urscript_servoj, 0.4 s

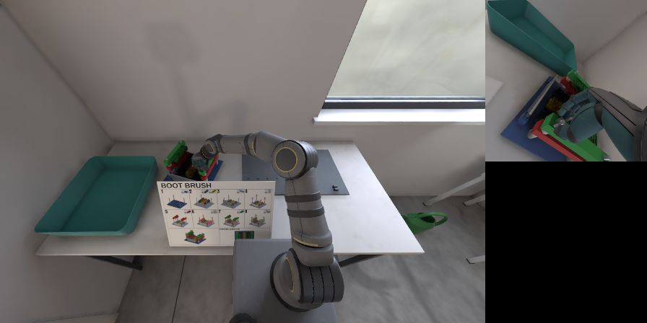R joints -2 49 45 85 -26 26 -18, 489 355 140, 0 -1 -100, 44 90 -1, 16, tips 11 25 104, 20 51 104, 6 55 105. Torso joints 580. Base. Head 0 50. Camera 17 159 748, 64 0 -77, 0 -100 0
servoj([-0.0406, 0.8615, 0.7775, 1.4754, -0.4479, 0.4486, -0.3098])
rq_move(205)
set_thumb([0.011, 0.025, 0.104])
set_index([0.020, 0.051, 0.104])
set_middle([0.006, 0.055, 0.105])
set_torso([0.580])
set_base([0.000, 0.000, 0.0000])
set_head([-0.0004, 0.8714])

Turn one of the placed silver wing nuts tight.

servoj([-0.4594, 0.6643, 0.2739, 1.5716, -0.4776, 0.3061, 0.3652])
rq_move(253)
set_thumb([0.015, 0.031, 0.102])
set_middle([0.005, 0.050, 0.103])
